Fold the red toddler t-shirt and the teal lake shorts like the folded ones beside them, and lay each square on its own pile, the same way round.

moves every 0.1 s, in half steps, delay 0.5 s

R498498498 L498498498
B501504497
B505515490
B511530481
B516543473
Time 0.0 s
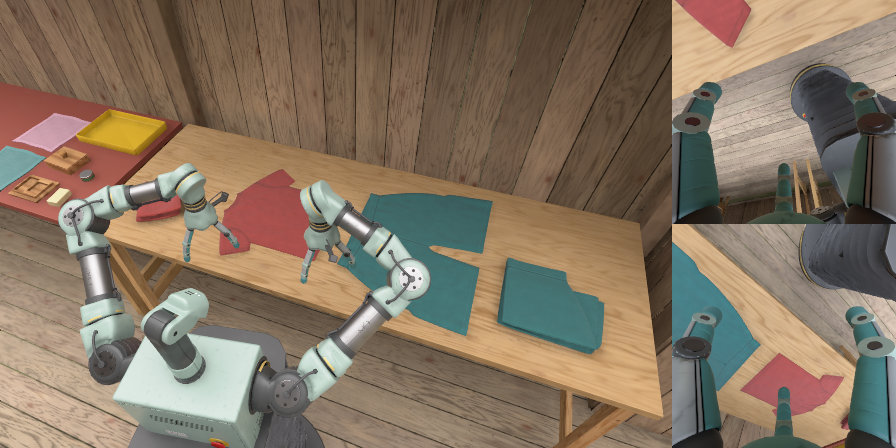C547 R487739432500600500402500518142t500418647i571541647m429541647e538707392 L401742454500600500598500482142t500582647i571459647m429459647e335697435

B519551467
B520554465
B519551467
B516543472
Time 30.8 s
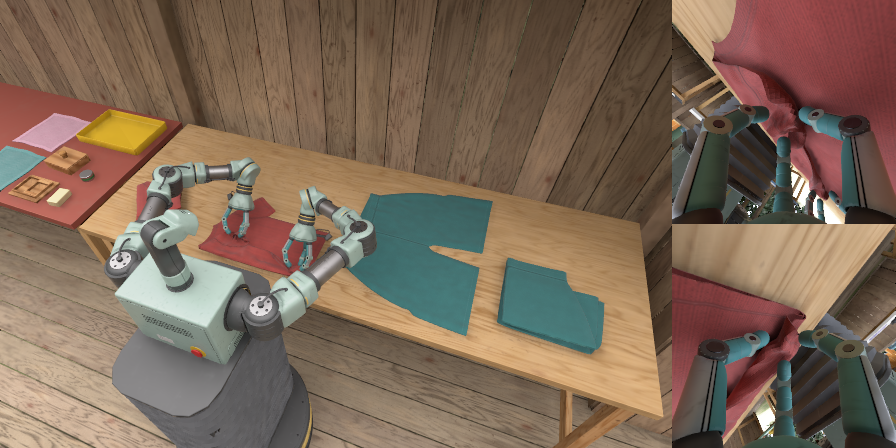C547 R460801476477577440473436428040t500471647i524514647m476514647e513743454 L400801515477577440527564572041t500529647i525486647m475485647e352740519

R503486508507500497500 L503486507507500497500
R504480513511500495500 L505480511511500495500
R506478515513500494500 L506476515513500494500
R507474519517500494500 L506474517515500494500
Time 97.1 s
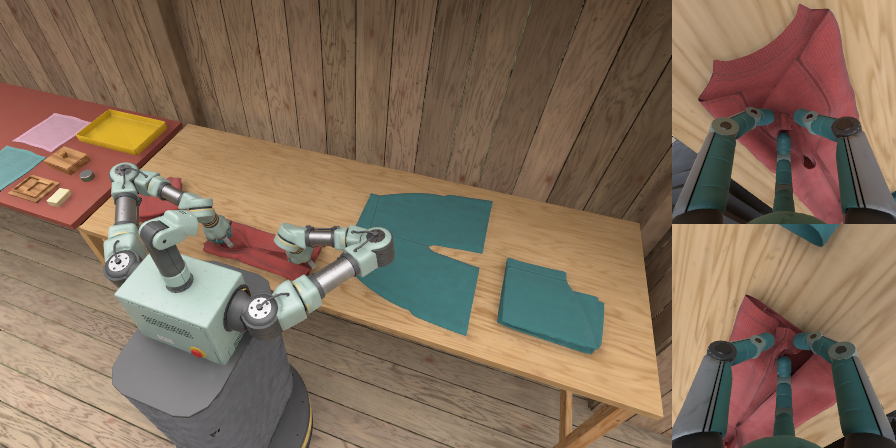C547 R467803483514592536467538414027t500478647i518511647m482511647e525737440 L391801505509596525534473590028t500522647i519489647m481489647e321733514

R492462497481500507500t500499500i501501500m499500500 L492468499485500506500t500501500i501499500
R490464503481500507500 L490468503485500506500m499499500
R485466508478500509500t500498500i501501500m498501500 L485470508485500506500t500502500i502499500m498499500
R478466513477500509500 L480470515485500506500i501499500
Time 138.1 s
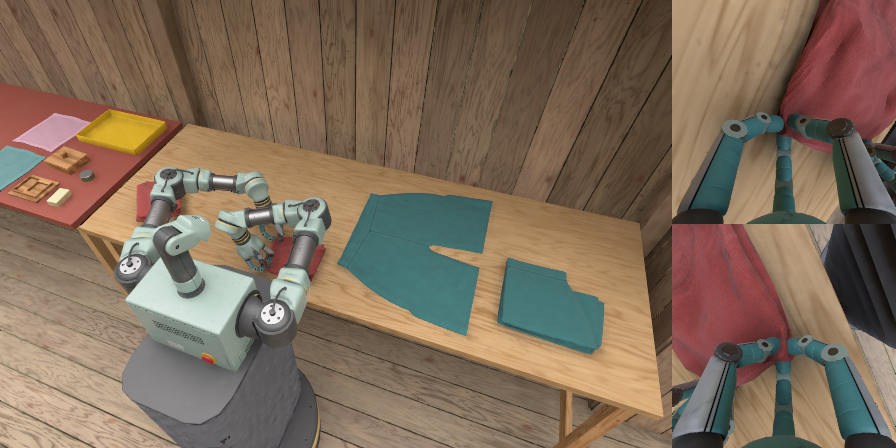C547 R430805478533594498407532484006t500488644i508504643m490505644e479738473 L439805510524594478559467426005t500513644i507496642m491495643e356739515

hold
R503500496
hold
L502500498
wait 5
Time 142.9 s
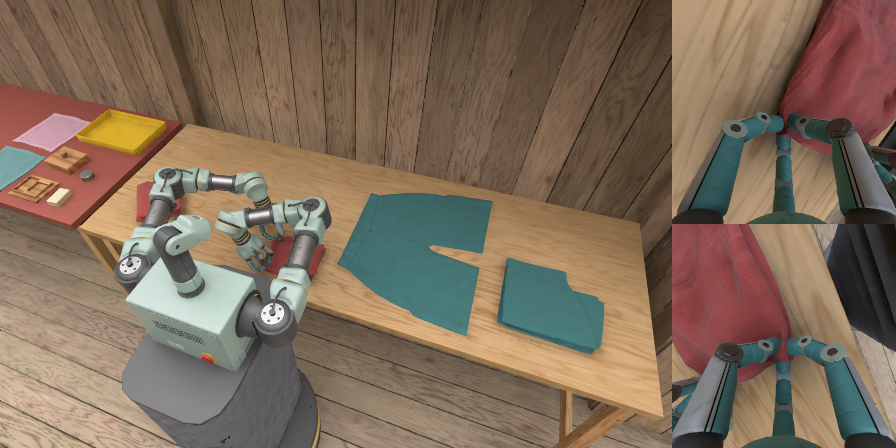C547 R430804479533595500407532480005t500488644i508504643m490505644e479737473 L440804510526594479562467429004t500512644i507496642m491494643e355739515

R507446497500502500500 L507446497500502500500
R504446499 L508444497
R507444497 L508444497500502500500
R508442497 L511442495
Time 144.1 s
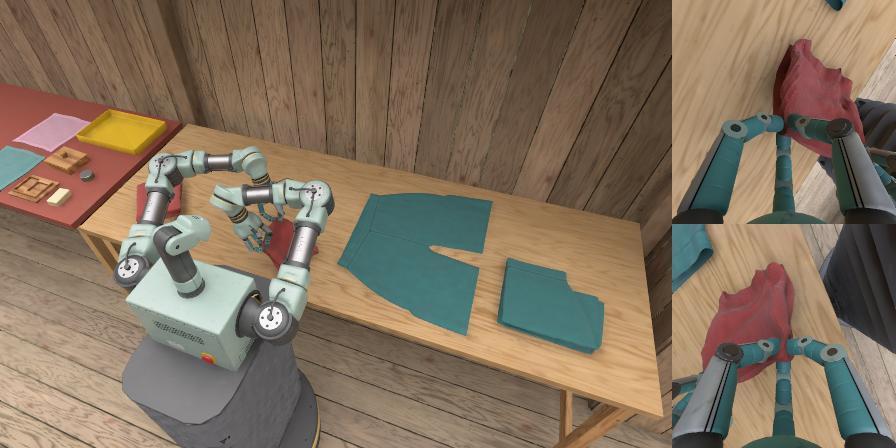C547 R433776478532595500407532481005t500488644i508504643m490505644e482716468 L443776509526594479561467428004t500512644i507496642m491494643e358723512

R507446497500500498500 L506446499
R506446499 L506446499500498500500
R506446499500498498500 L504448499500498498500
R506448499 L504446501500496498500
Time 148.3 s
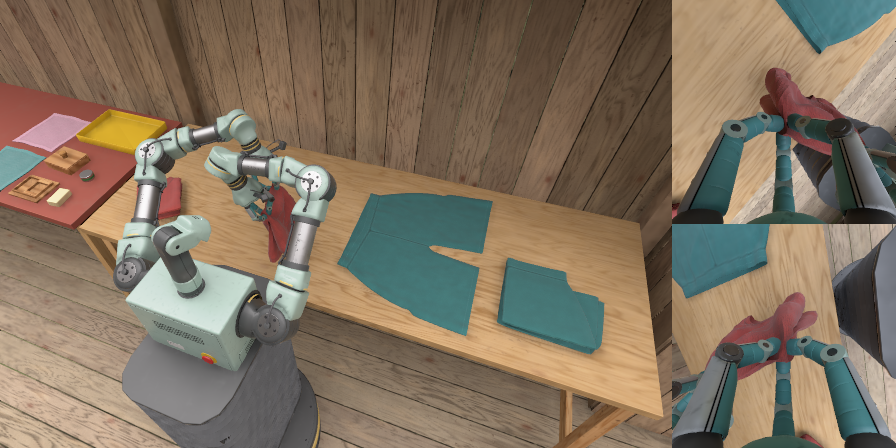C547 R439743482535594507415535461005t500488644i507504643m490505644e484688452 L443742514533593486575465443004t500512644i507496642m492494643e358704506

R510492526501466496500 L473492518501466496500
R510492528503466496500 L471492520501466496500
R510494530503464496500 L469492520501464496500
R508494531503464496500e514512504 L467494519503464496500
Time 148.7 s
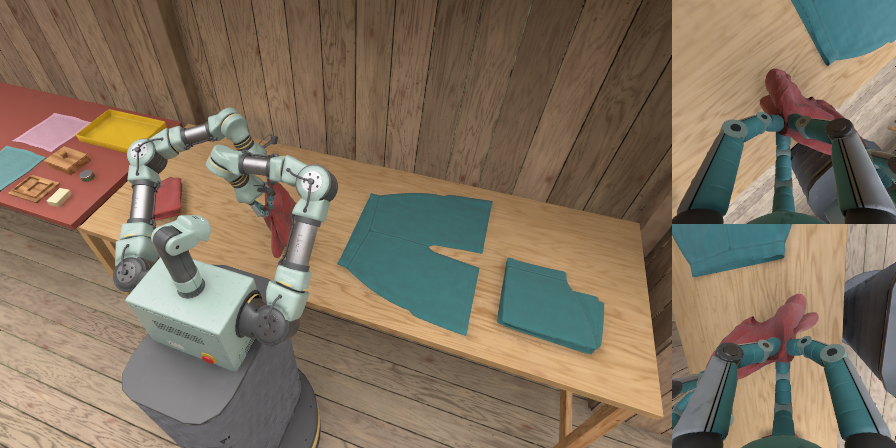C547 R441741486535593514424536446005t500488644i507504643m490504644e485686450 L438741518537593492583464458004t500512644i507497642m492494643e352704506

R509496536503462496500 L467494517503462496500
R508494540503462496500 L469494520503462496500
R508494540503462496500 L469494520503462496500
R506496541503464494500 L469496518503462496500
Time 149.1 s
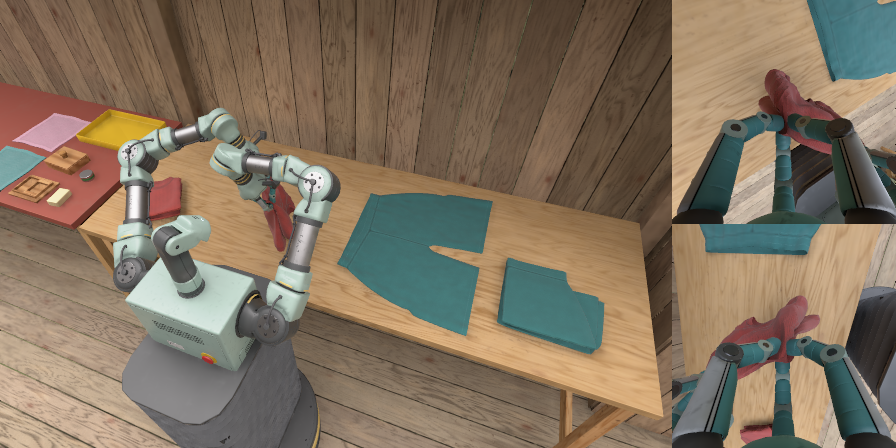C547 R442740491533592522438538432005t500488644i507504643m489504644e486685449 L433740522540592501589461477004t500512644i507497642m492494643e345704505

R504496541505464495500 L471496516503462496500
R504498543505464497500 L473496516505462497500i475513480
R504496543505464497500 L473496516505464497500
R506498545505464497500 L476496515505464497500
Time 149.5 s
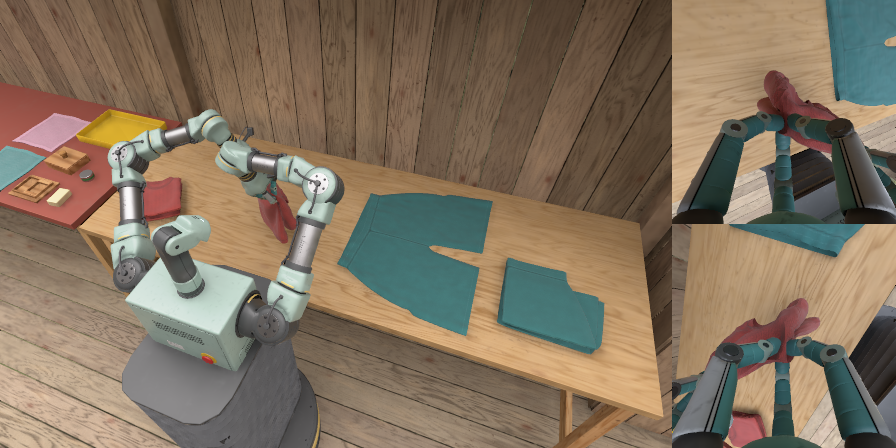C547 R444739499529591530457540419005t500488644i507504642m489504644e489687449 L427739527541591512591459499004t500512644i508497642m493494643e338704504

R503498547505464497500 L476498515505464497500
R501498549507464497500 L475498517505464497500
R499496548507466497500 L475498517507464497500
R499498550507466497500 L478496515507464497500
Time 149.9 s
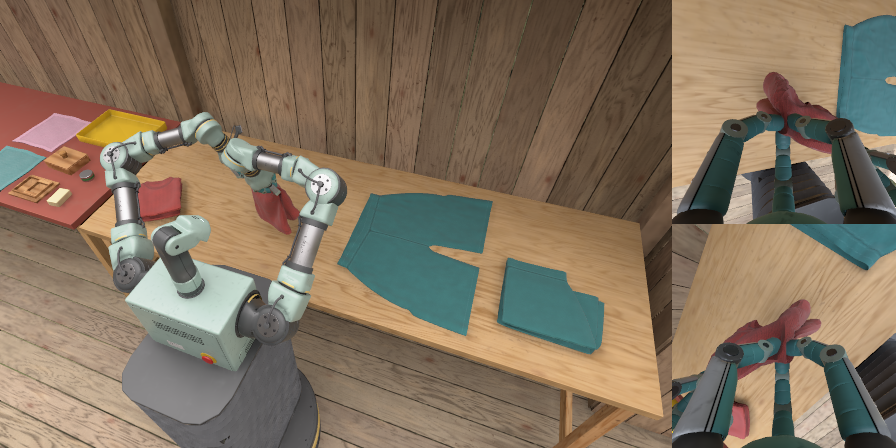C547 R444739507524589538478543412005t500488644i506504642m489504644e491689450 L421739531539589523588457520004t500512644i508497642m493494643e333704502

R499498550507466497500i476485479 L480496513507464497500
R497498550507464497500 L480496515507464497500
R497498550508466497500 L482498516506466499500
R497496550508466499500 L484498514506466499500
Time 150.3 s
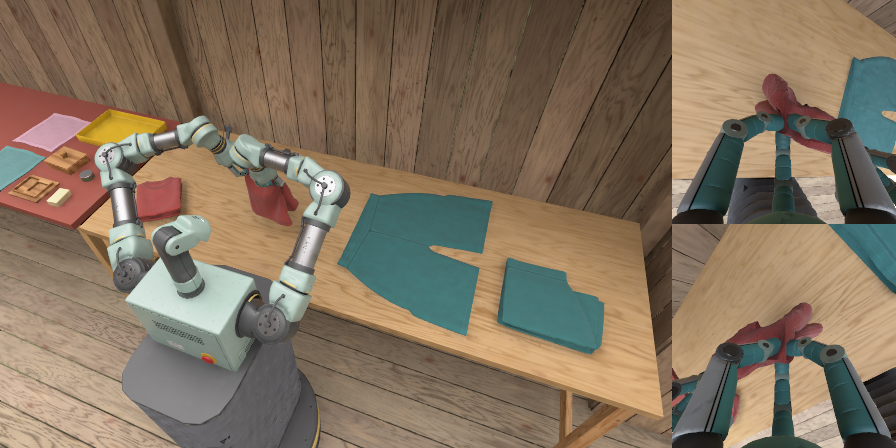C547 R444739517516588545500546411004t500488644i506504642m489503644e493692451 L417739534534587534580454538004t500512644i508497642m493494643e329703501

R497498550508468499500 L488498512506466499500
R497496548506468499500 L490496513506466499500
R497498546506468499500 L492496511506468499500
R497496546508470501500 L492498511506470501500
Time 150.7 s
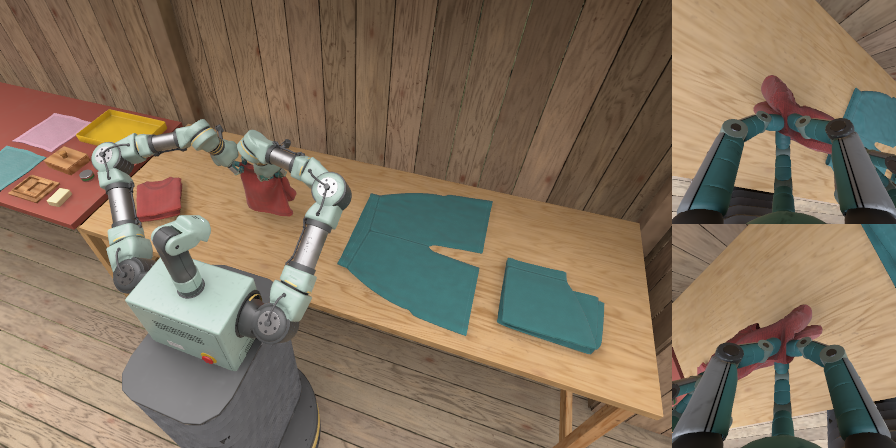C547 R443739527507586551520549415004t500488644i506504642m489503644e494696454 L412739538527585545569450553004t500512644i508497642m493495643e328702500

R498498544508470501500 L495498509508470501500
R498496544508472501500 L497498510508470501500
R498498542506472501500 L499496510506470499500
R496498540506472501500 L499496510506472501500
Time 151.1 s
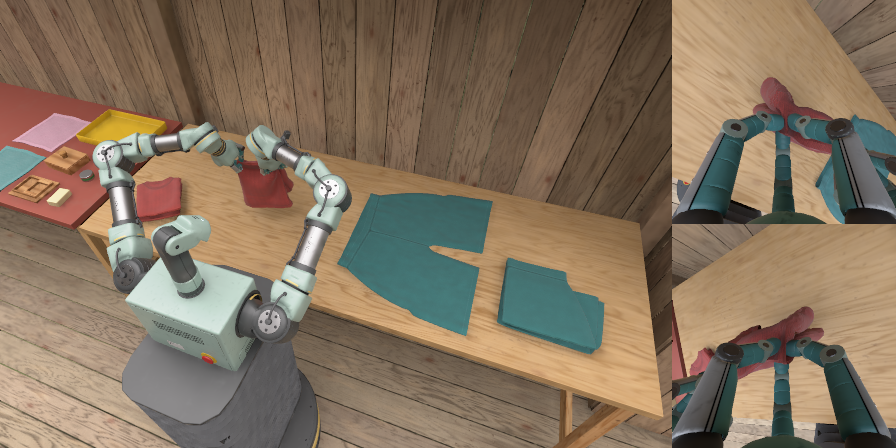C547 R441739537497584555537552423004t500488644i506504642m488503644e494701457 L410739541517583553555448565004t500512644i508497642m493494643e330699499

R497498538506474501500 L499496510506474501500
R497496534506478501500 L501496508506478501500m524516479
R498498528506482501500 L501498506504480501500
R497496522506484501500 L502498502504484501500
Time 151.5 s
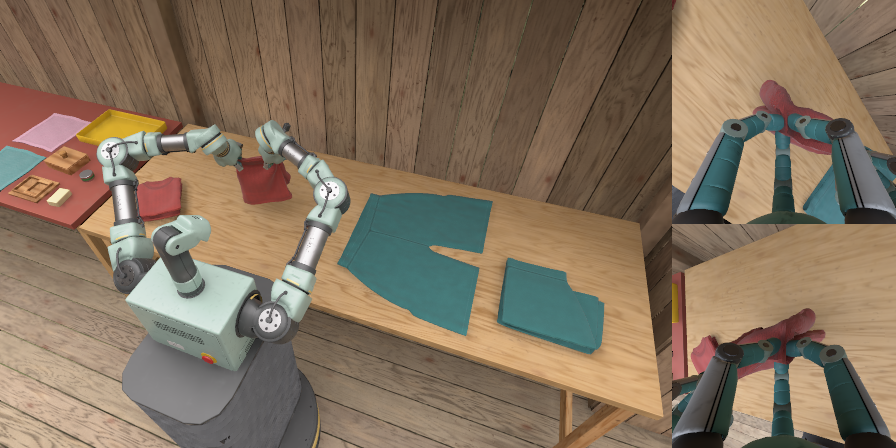C547 R440739546486581556551555434004t500488644i506504642m488503644e494706460 L408739544507581558542445572004t500512644i508497642m493494643e334697499

R500496516504488501500 L502498502502486500500
R498496512504490501500 L502496502502488500500
R499498506502494500500t500523485 L500496500
hold
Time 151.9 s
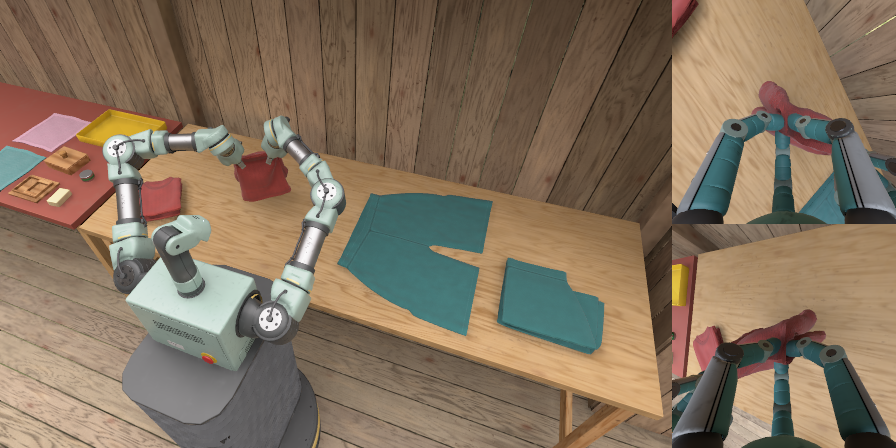C547 R439739553476580556560557444004t500488644i506504642m488503644e491710463 L408739546497579561531442576004t500512644i508497642m494494643e339695499

hold
hold
hold
hold
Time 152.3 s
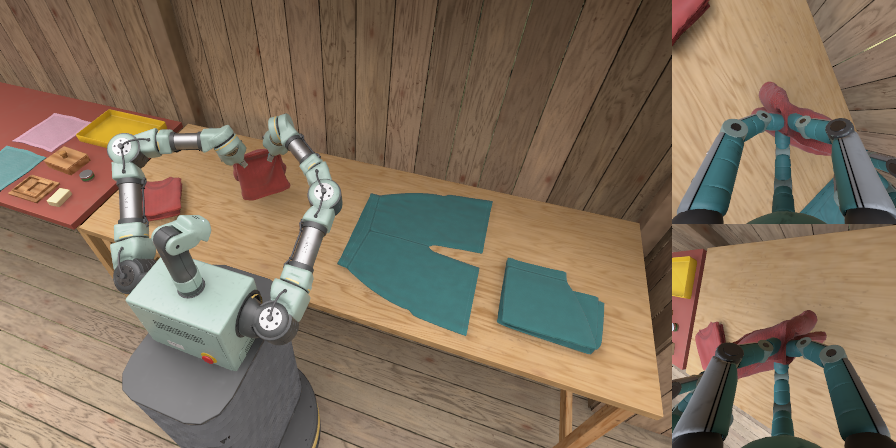C547 R439739557472578555564558450004t500488644i506504642m488503644e489712465 L408739548491578562524441577004t500512644i508498642m494494643e343693499

R503496496
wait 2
R503496496
hold
B500502500
B500507500
B500514500
B500523500
B500531501
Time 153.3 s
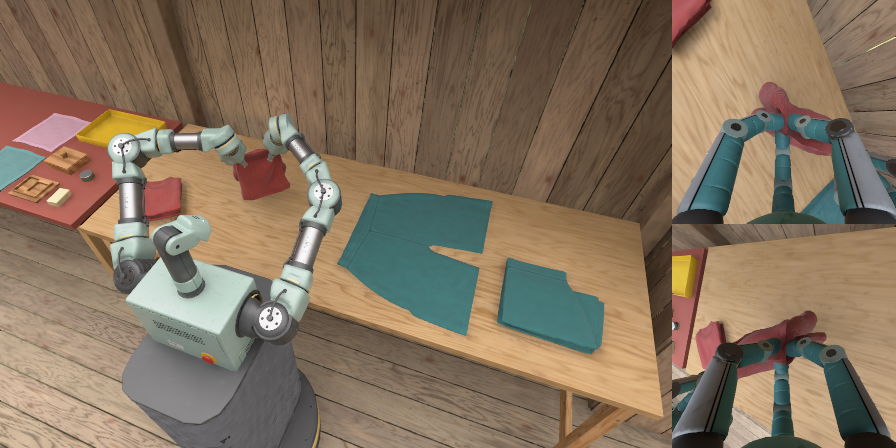C547 R439739557471578555564559451004t500488644i506504642m488503644e488712465 L408739548491578562524441577004t500512644i508498642m494494643e344693499

B500537501
B500543501
B500549501
B500555501
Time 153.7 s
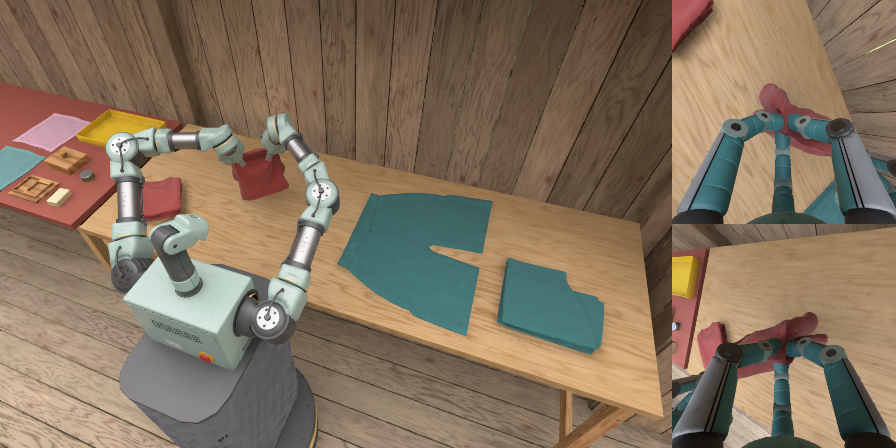C547 R436739558471578556564559451004t500488644i506504642m488503644e486712466 L405739549491578562524441577004t500512644i508498642m494494643e341693500

B500559501
B500562501
B499565502
B499567502
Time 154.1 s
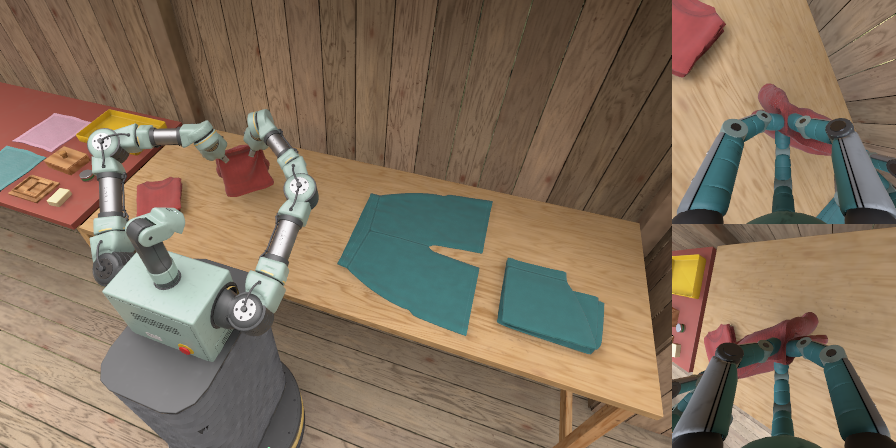C547 R419739565471578555564559451004t500488644i506504642m488503644e471712472 L388739555491578562524441577004t500512644i508498642m494494643e326693505

B500568501
B500568501
B500567501
B500565501
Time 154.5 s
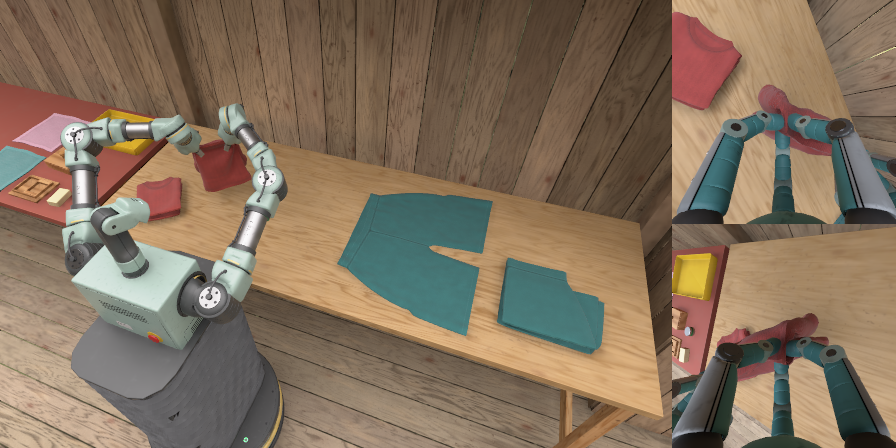C547 R394739574471578555565559451004t500488644i506504642m488503644e447712481 L363739564491578562523441577004t500512644i508498642m494494643e302693514

B500562501
B500559501
B500554501
B500549501
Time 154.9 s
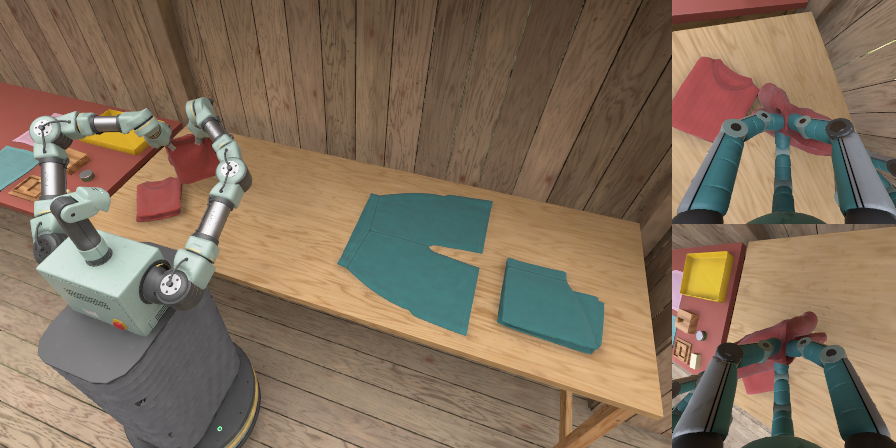C547 R365739585471578555565558451004t500488644i506504642m488503644e419712491 L334739575491578562523441578004t500512644i508498642m494494643e274693524

B500543501
B500537501
B500530501
B500523501
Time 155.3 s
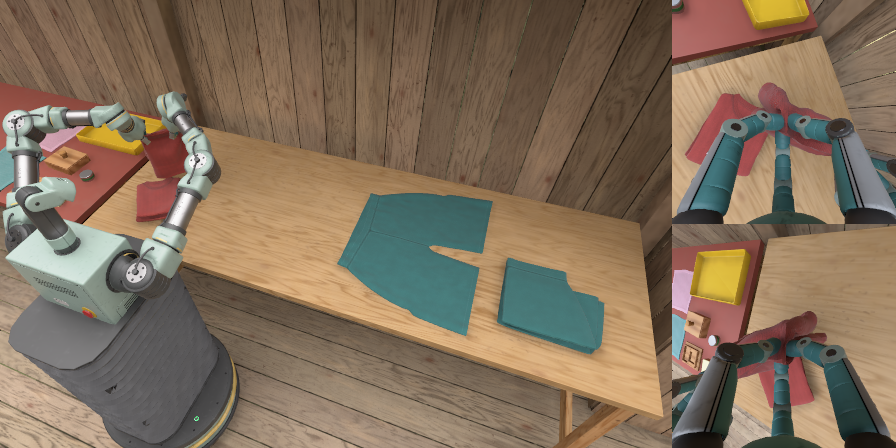C547 R340739594471578555565558452004t500488644i506504642m488503644e394712501 L309739584491578562523441578004t500512644i508498642m494494643e249693533

B500515500
B500507500
hold
hold
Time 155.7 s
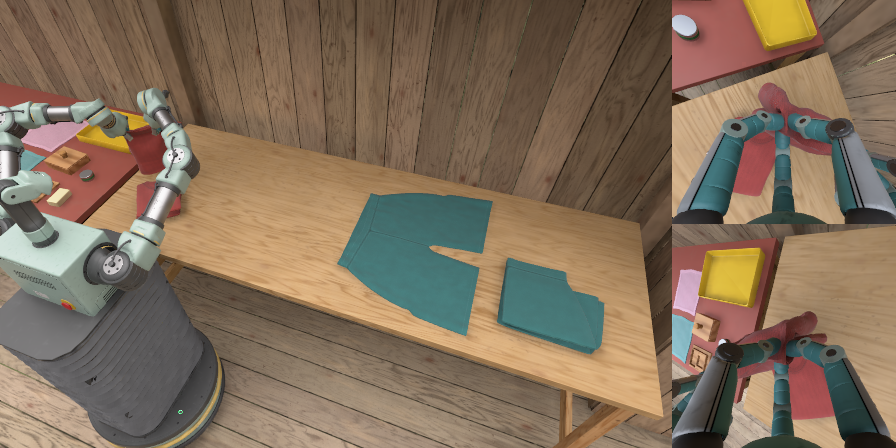C547 R322739600471578555565558452004t500488644i506504642m488503644e376712508 L292739590490578562522441578004t500512644i508498642m494494643e230693540

hold
hold
hold
hold
